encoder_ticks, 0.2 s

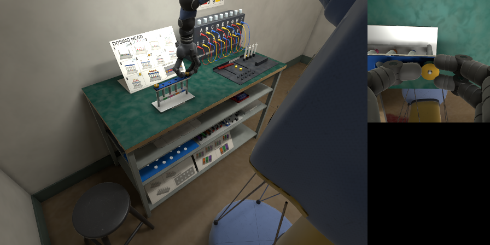R joints 116 25 -123 110 -62 14 -91, 715 -92 939, 0 0 -100, -12 -99 0, 16, tips 0 -21 158, 15 16 159, -15 18 159. Torso joints 670. Base. Camera 25 554 1474, 54 -49 -68, -67 -74 -1
3364,2333,644,3303,1342,2210,1013,16,0,-21,158,15,16,159,-15,18,159,670,0,0,2048

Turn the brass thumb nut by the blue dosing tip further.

3342,2346,675,3300,1313,2200,1277,1,0,-17,156,15,13,158,-15,14,158,671,0,0,2048
